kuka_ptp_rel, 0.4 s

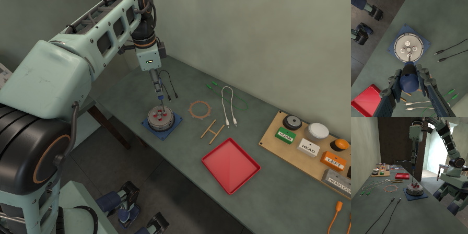R joints 22 32 53 74 -26 86 -114, 554 95 256, 1 -1 -100, 61 79 0, 31. Torso joints 301. Base. Camera 316 -253 689, 35 41 -84, 66 -75 -9

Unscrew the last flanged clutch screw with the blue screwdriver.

PTP_REL {A1 -5.76, A2 -2.01, A3 -9.34, A4 -1.50, A5 4.71, A6 0.41, A7 45.05}
GRIP(1.1)
